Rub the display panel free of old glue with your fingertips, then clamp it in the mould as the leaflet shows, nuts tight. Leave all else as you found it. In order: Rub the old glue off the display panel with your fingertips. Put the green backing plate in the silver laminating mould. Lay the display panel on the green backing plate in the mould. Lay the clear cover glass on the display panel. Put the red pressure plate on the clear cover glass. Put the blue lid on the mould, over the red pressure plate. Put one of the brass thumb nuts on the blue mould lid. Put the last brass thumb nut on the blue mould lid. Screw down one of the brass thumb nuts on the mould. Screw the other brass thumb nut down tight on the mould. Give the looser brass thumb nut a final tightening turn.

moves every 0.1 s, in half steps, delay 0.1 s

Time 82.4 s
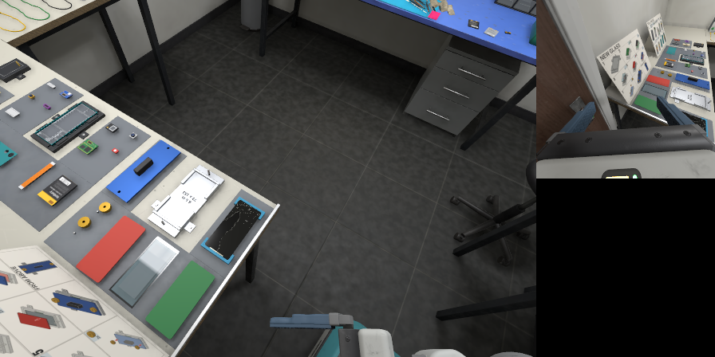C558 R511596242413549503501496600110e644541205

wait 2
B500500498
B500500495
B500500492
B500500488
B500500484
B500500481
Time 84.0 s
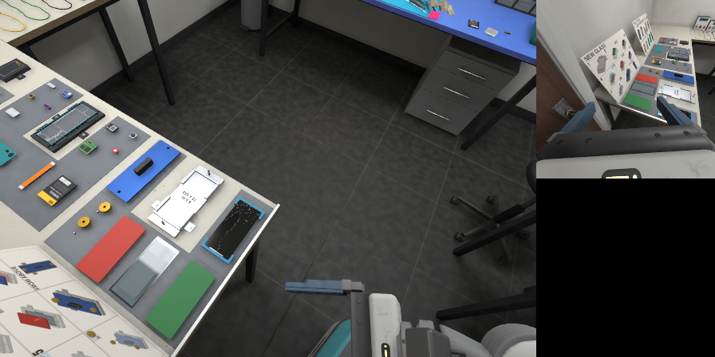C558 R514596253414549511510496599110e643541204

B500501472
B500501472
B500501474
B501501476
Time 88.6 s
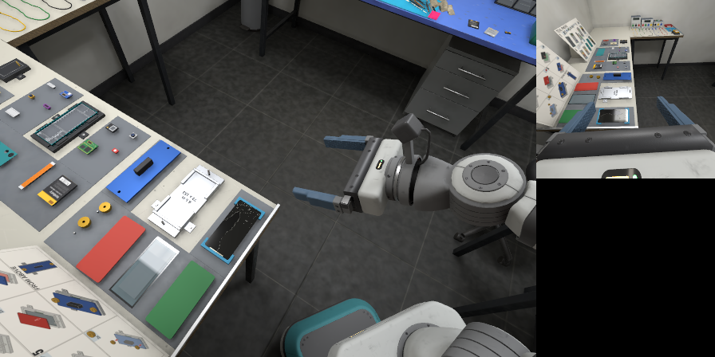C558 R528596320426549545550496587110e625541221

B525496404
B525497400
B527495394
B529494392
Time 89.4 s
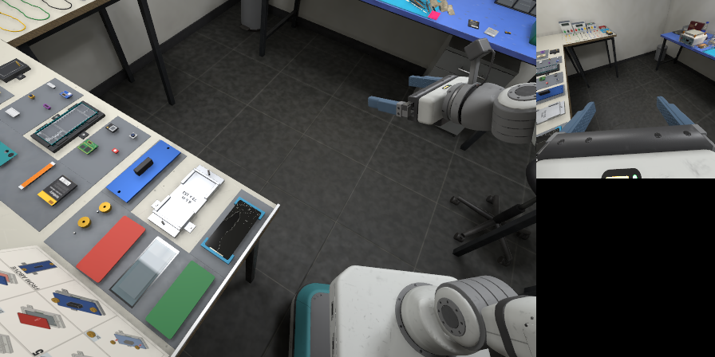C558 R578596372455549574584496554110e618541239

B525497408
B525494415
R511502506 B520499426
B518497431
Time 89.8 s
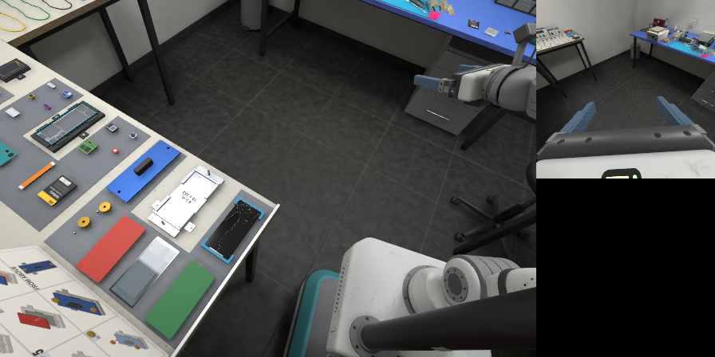C558 R607597387473550583594496533110e616541248

R502500501500500500500 B517495443
B512497451
B510496457
B507495467
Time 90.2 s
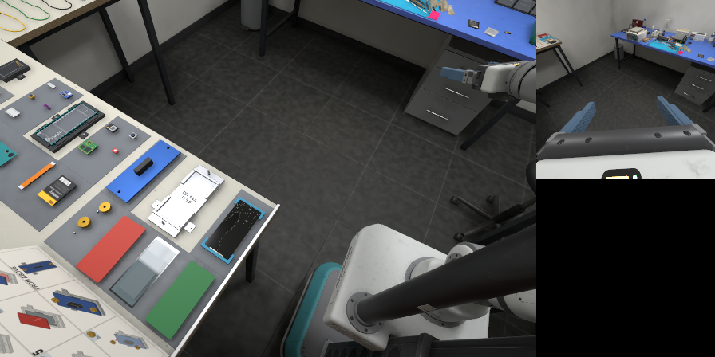C558 R624596393485549586598495520110e616541255

B504496476
R490498497 B502495486
B505495498
B510495510
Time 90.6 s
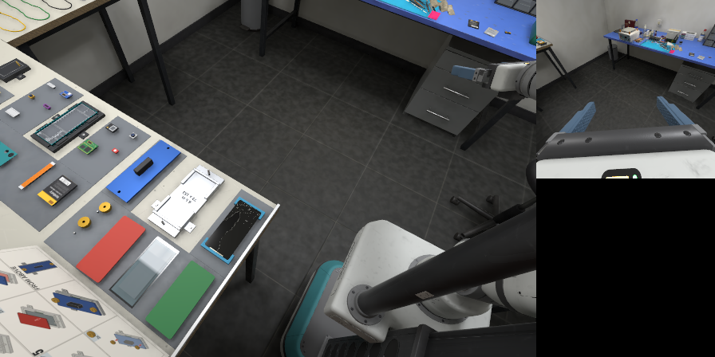C558 R631596394489549586599496515110e616541257

B518496524
R501502504500498500500 B525497541
R499500502 B531498562
R497502501 B538499579
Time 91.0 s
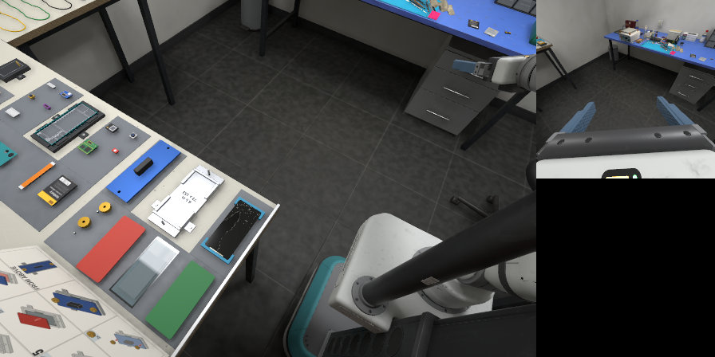C558 R633596401487549586598496518110e619541262

R497502501 B544501594
R497502503 B549502605
B553503614
R499498497 B557506623
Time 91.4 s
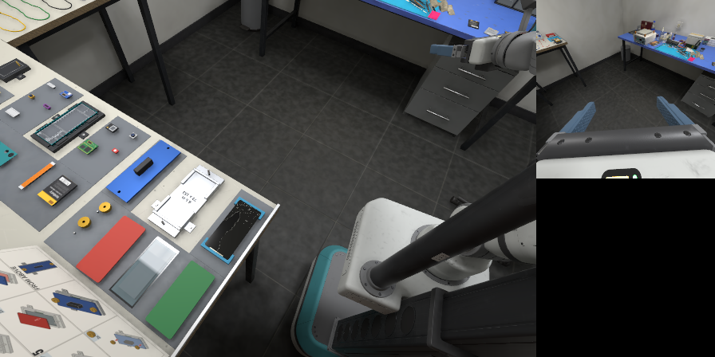C558 R621596418474549583595496532110e628541278

B561508626
B561506626
B563510631
B565513630
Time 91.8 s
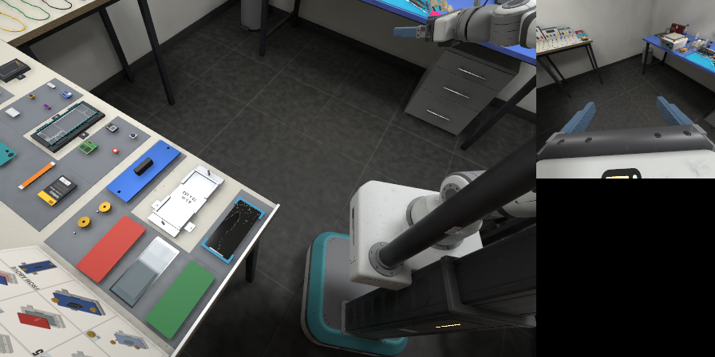C558 R598596436455549575584496553110e637541301

R491506508 B561508621
B558509616
B558515605
B553512595
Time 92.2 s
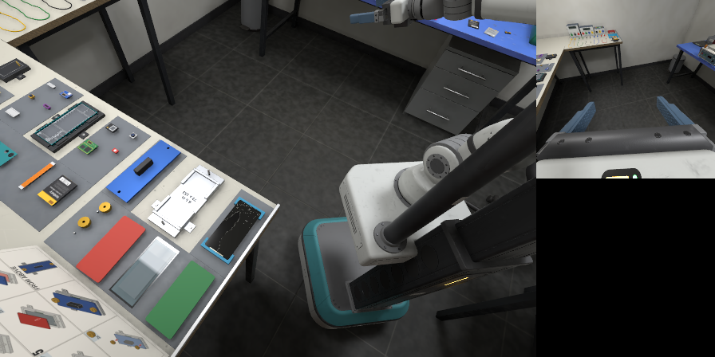C558 R565596448436549559566496575110e641541329

R509496497 B549510584
B549515562
B542511546
R509496499 B533508536
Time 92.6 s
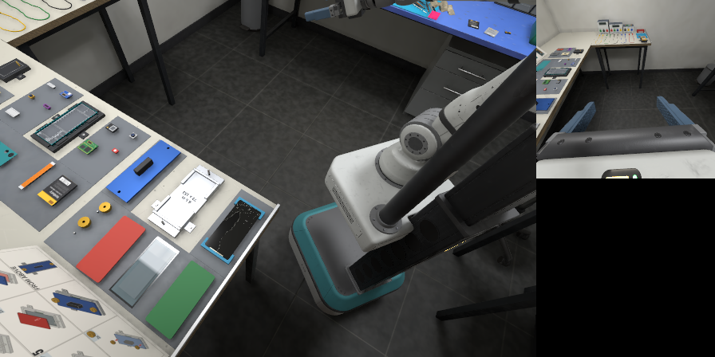C558 R535598450425550543547495588110e639541353

R514492496 B527511526
B520511519
B513510511
R509496499 B506511501
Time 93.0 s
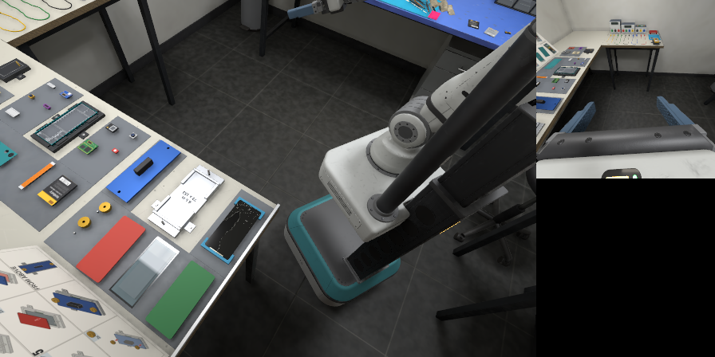C558 R526597451421549535538496592110e635541365

hold
hold
hold
hold
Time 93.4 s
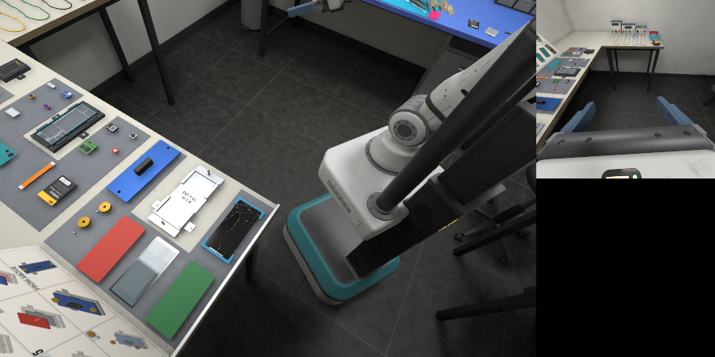C558 R526596452420549535538496592110e634541367

hold
hold
R488514471501490498460 B500500500
R475528440502482494460
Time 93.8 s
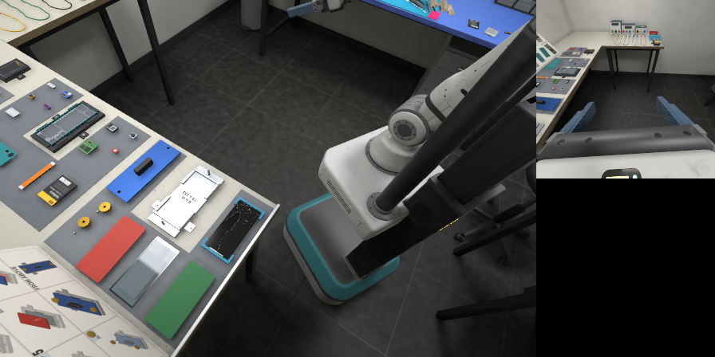C558 R526596452420549535538496592110e634541367

R464540415504474493460
R462542402504470493460
R462546396504466493460
R461548397503466490460
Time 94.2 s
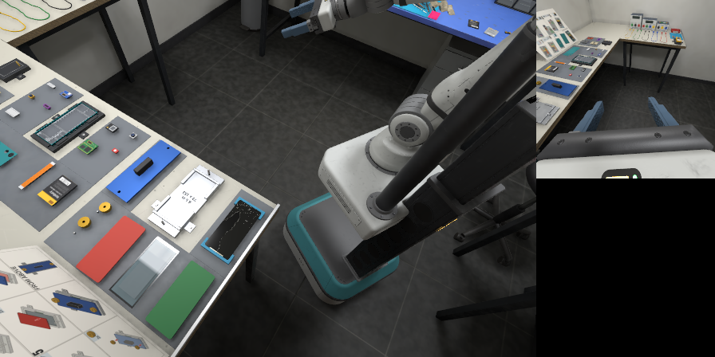C558 R518605435418552522520491598075e638541371

R462548396503466490460
R464548394503466490460
R466546395504466493460
R469546394504466493460
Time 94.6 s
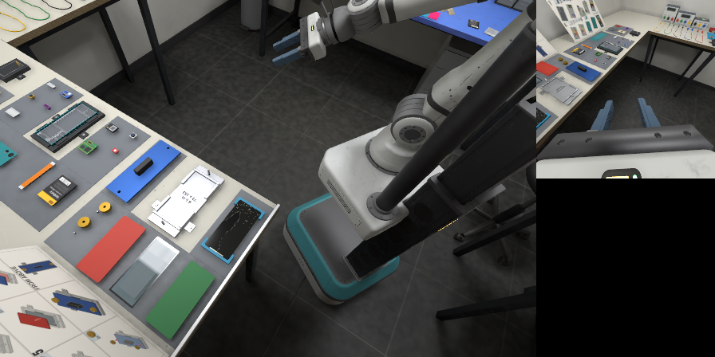C558 R511614413418557504497488599039e637540378

R471548392503466490465
R473548393503466490500
R473548393503466490500
R476548392502464492500
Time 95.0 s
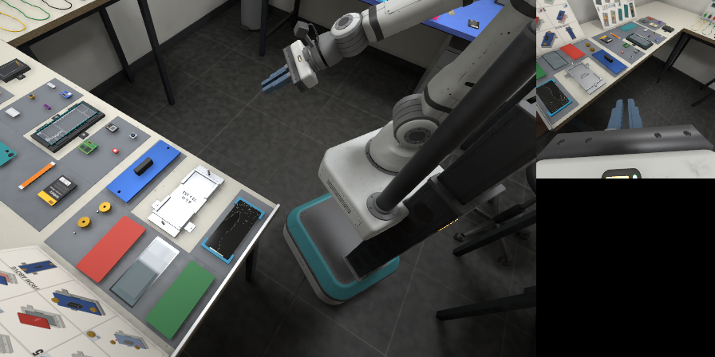C558 R505624391423562488473486595003e630538385

R480548391502464492500
R482548391502466492500
R485546390505466491500
R485546390505466491500
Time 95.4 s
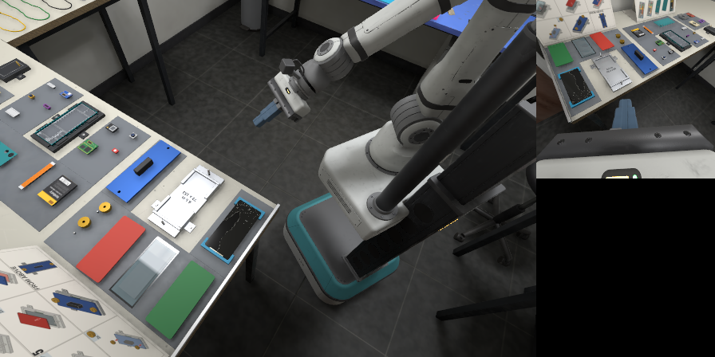C558 R502634369431567472451486586000e617537389

R486548391502466492500
R488548391502466492500
R490548392502466492500
R492546393503466490500
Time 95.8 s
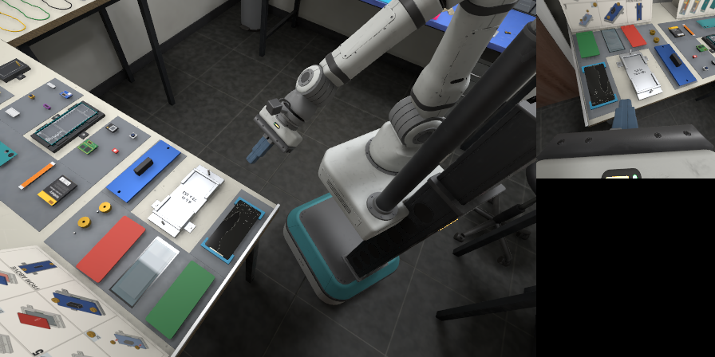C558 R499644347443572460432486572000e601538386

R495542404503466490500
R498540415502466492500
R489550423502476494500
R479560428
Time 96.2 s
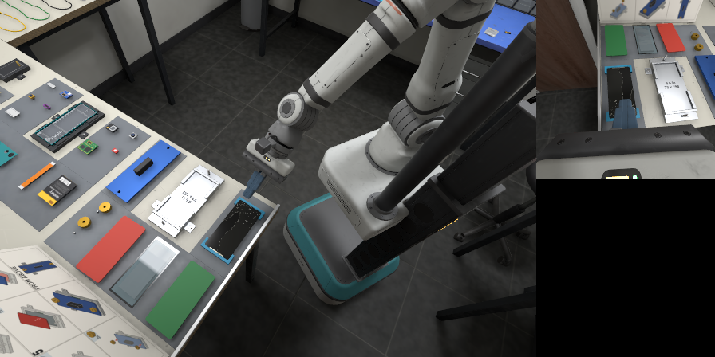C558 R499653328458576450416489554000e586541379

R478560445
R484548465
R492526487
hold
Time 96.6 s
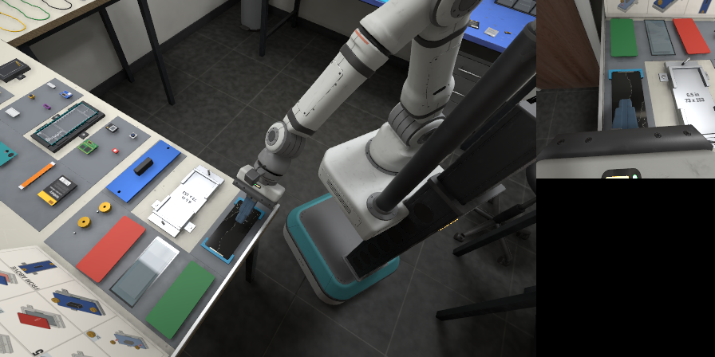C558 R495664318460576449415490552000e573547371

R500498500
hold
R498500499
R495510496500498500500
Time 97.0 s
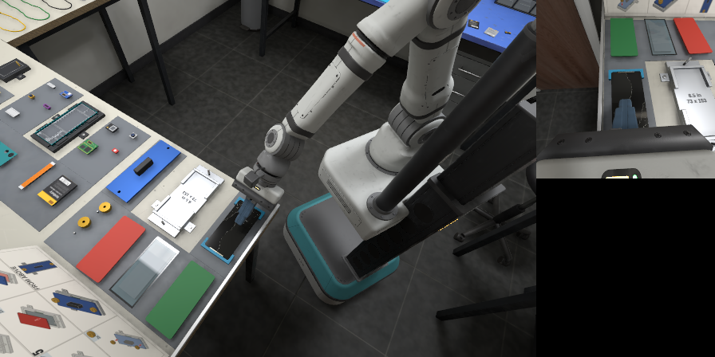C558 R495664318460576449415490552000e572547371

R492518493497498501500
R490522493
R490520493
R493514496
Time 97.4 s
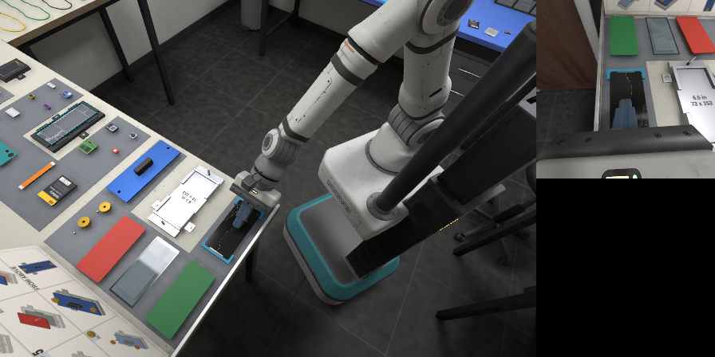C558 R493668317460575448415490551000e569549369

R497510497
R500508500
R500506500
hold
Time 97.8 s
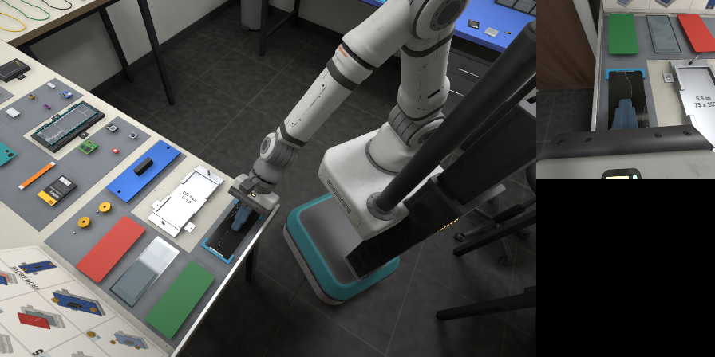C558 R492670316459575448415490551000e567551368

R500502500
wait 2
R487502508
R476504516
R466504521
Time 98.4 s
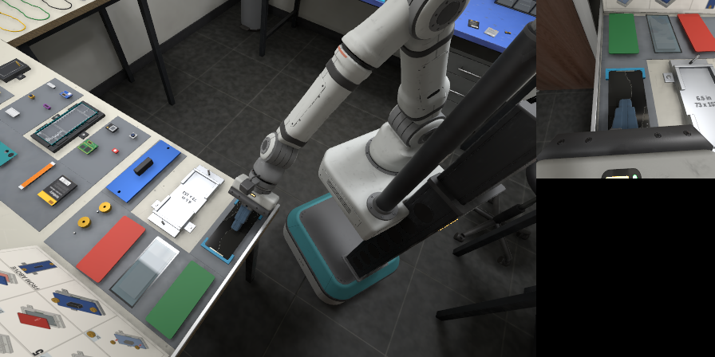C558 R492670316459575448415490551000e566551368

R462504521
R459504525
R464504522
R488504505
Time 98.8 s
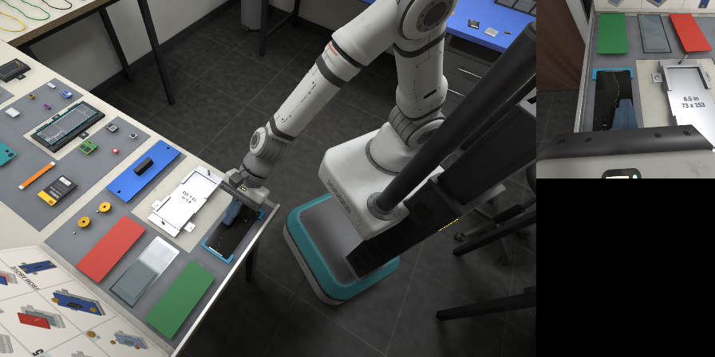C558 R485670320460575448415490551000e563553370

R519504485
R543504472
R550504468
R550504468
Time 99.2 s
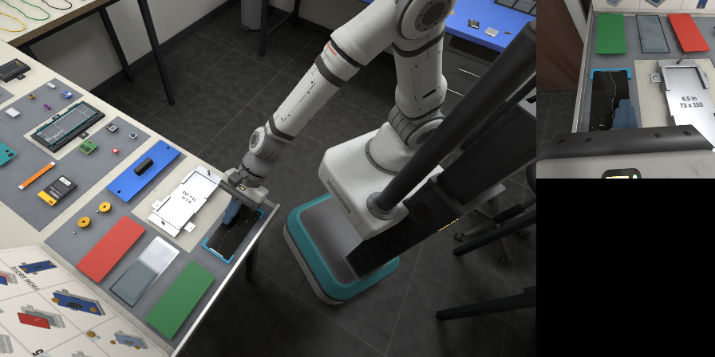C558 R487670319459575448415490552000e564552370

R550506470
R550506470
R544506474
R516506490
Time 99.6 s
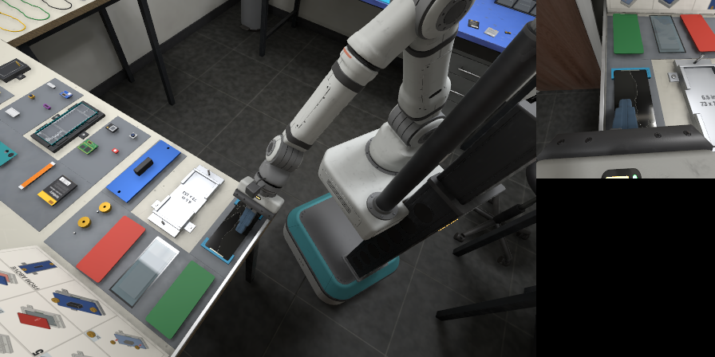C558 R496670314459575448415489552000e569550367

R480506510
R456504526
R446504531
R446504531
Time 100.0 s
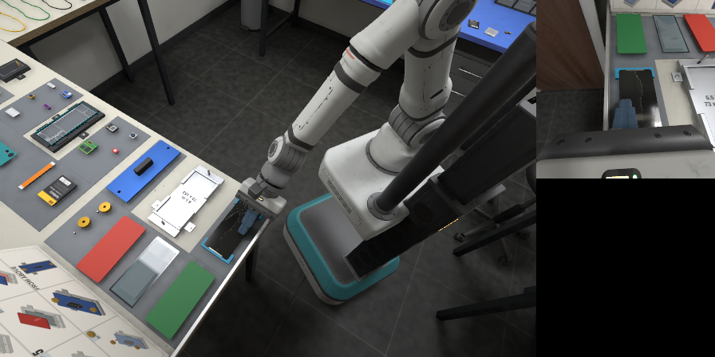C558 R495670314460575448415490551000e568550367

R443504528
R447504529
R452504525
R482504509
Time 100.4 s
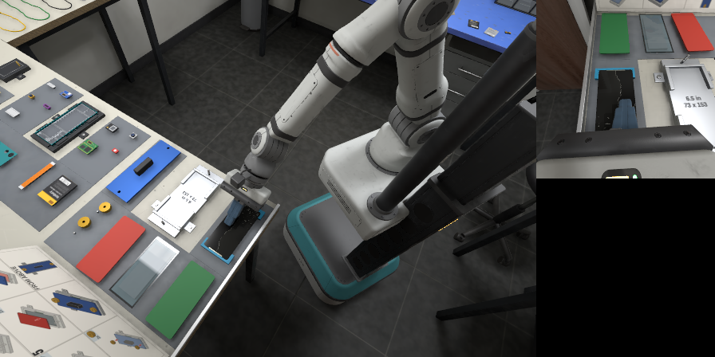C558 R486670320460575447414490551000e563552370

R516504488
R540504473
R550504468
R550506468
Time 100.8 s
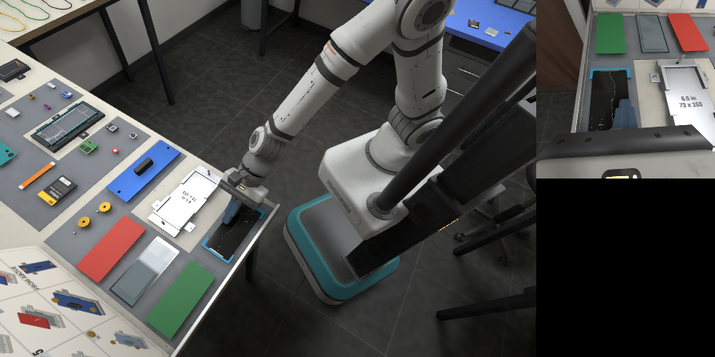C558 R487670320459575448415490552000e564552370

R552506468
R555506467
R548506469
R516506490
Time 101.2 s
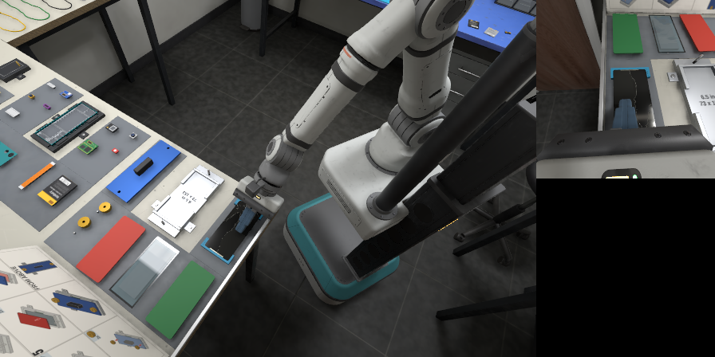C558 R496670314458575448415489552000e569550367

R480504510
R457504524
R449504530
R447504529
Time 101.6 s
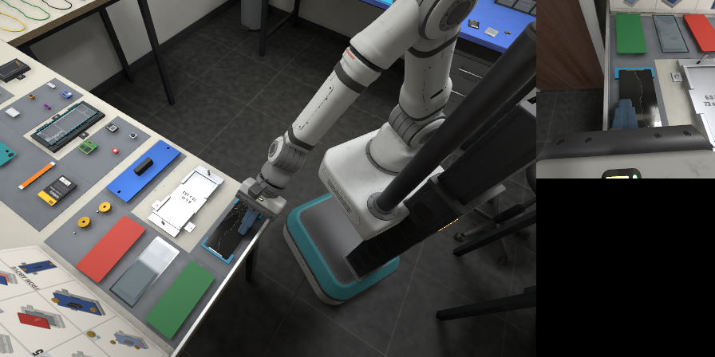C558 R495670314459575448415490551000e568550368

R446504531
R446504531
R452504527
R481504507
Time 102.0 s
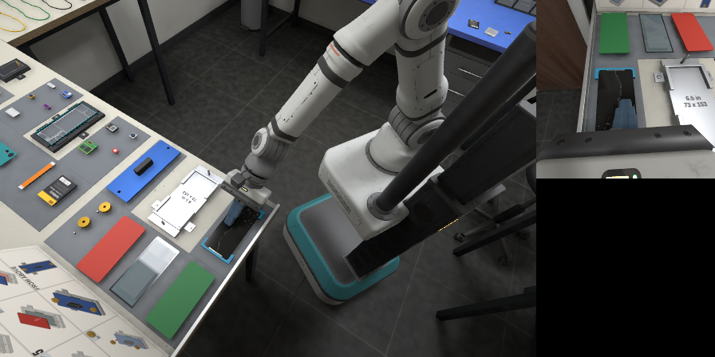C558 R486670320460575448414491551000e563552370

R517504486
R540504473
R551504466
R552504468
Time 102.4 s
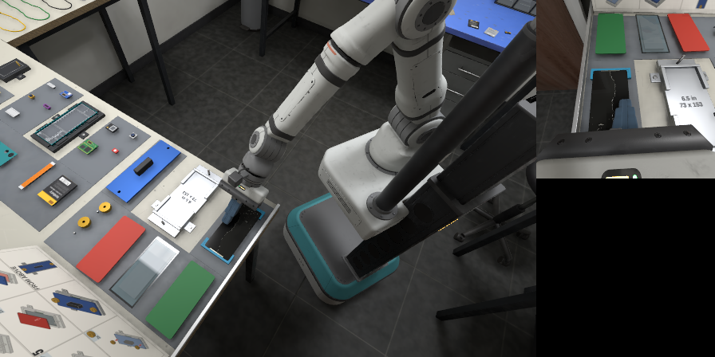C558 R487670320459575448415490552000e564552370

R552504468
R550504468
R545506472
R516506490
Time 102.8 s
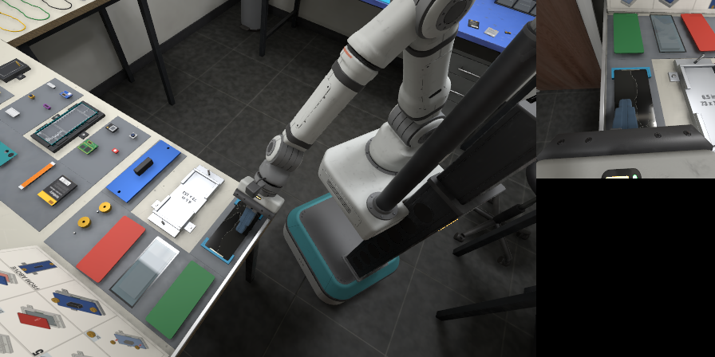C558 R496670314459575448415489552000e569550367

R484504510
R462504521
R452504527
R451504529
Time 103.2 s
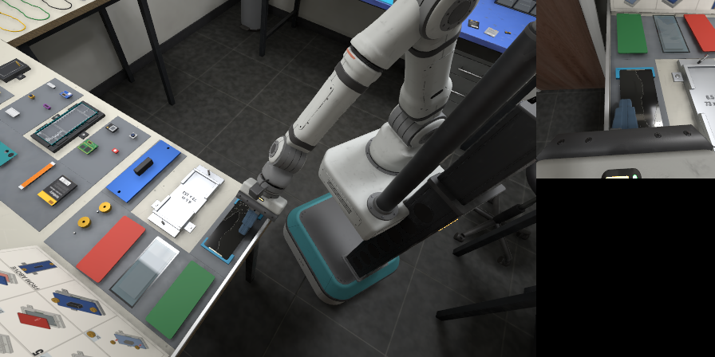C558 R496670314459575448415489551000e568550367

R449504528
R449504528
R449504528
R465504518
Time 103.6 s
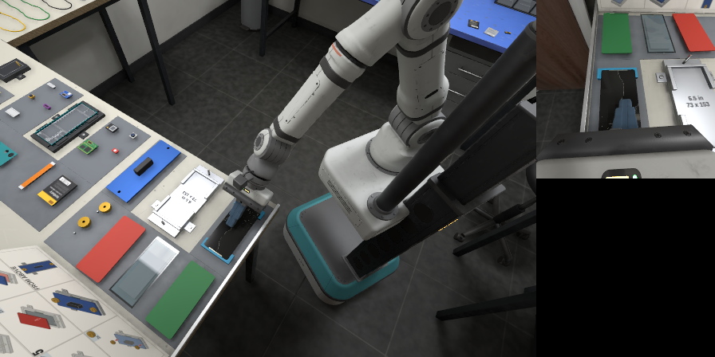C558 R488670319460575448415490551000e564552370

R479504508
R491504501
hold
R496504499
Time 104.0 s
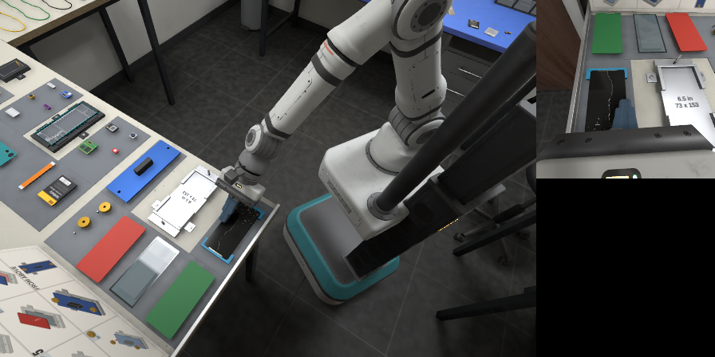C558 R484670322460575448415490551000e562553371

R511504491
R528504479
R545506470
R548506467
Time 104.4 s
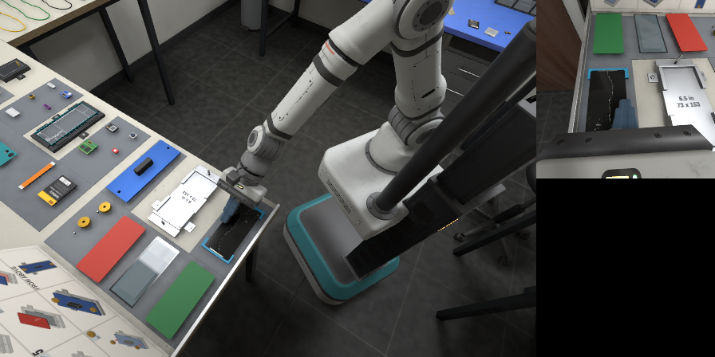C558 R486670320459575448415489552000e563552370

R548506469
R548506469
R548506469
R543506472
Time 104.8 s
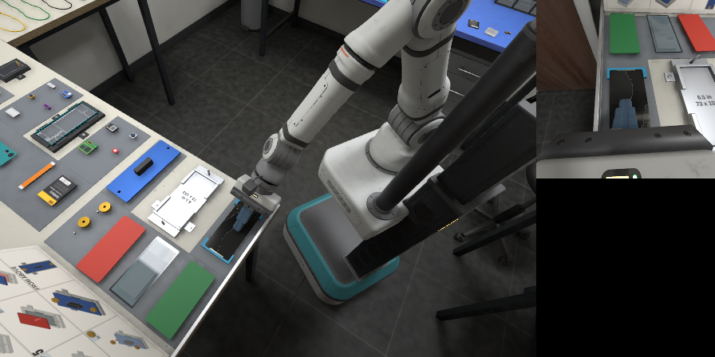C558 R494670315458575448415489552000e568550368

R511506491
R480506510
R457506524
R447506529
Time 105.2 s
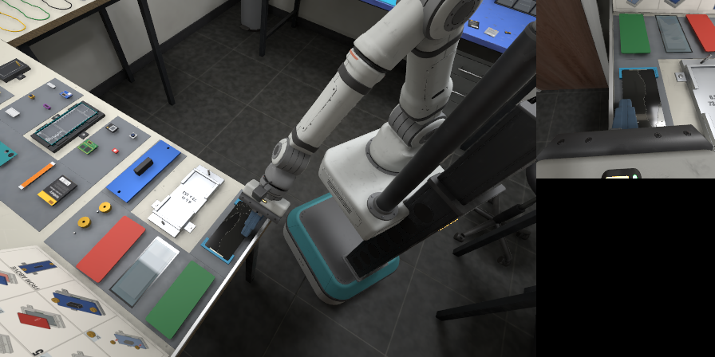C558 R498670313459575448415489551000e569550367

R442506530
R440506529
R442506532
R496502501500500500510
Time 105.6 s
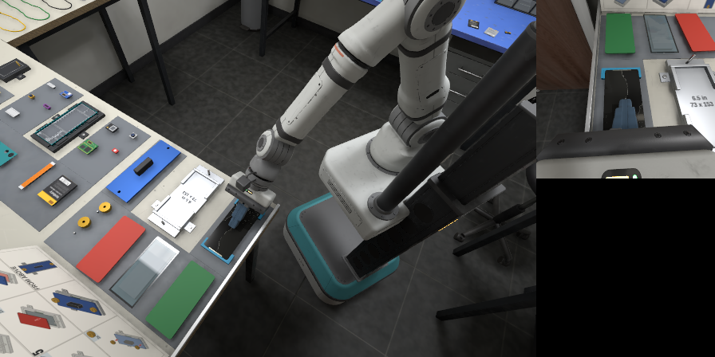C558 R489670318460575448415490551000e564552369

R498502499500500500505
hold
hold
hold
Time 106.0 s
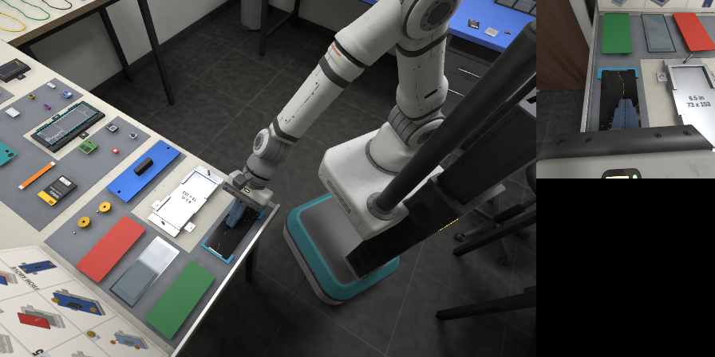C558 R489670319461575447414491551000e564552370

R501502496
R511504491502500501500
R524506483502502501500
R535508475502502501500
